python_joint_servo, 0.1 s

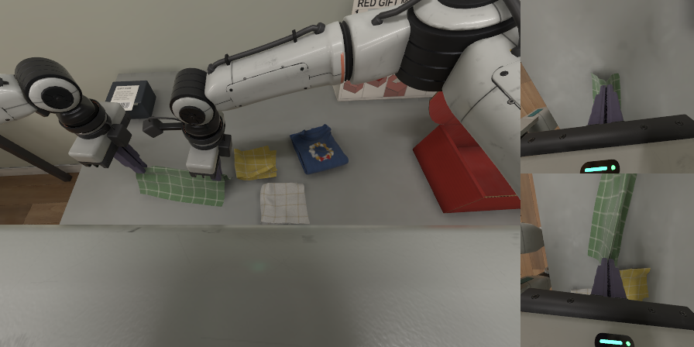R joints 92 -6 -109 86 91 -67 6, 382 112 93, 4 7 -100, 100 -8 3, 2. L joints 73 67 -87 114 78 -80 -47, 404 314 93, 3 0 -100, 100 -8 3, 2. Torso joints 396. Base. Head 0 62. Camera 134 0 566, 47 0 -88, 0 -100 0
right.servo_j([1.609, -0.104, -1.898, 1.498, 1.594, -1.177, 0.104])
right.gripper.move(0.002)
left.servo_j([1.281, 1.176, -1.525, 1.994, 1.355, -1.395, -0.819])
left.gripper.move(0.002)
torso.move(0.396)
base.move(0.000, 0.000, 0.000)
head.move(0.002, 1.082)

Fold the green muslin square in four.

right.servo_j([1.651, -0.073, -1.869, 1.535, 1.616, -1.220, 0.094])
right.gripper.move(0.000)
left.servo_j([1.312, 1.170, -1.497, 2.037, 1.374, -1.441, -0.769])
left.gripper.move(0.000)
head.move(0.001, 1.081)
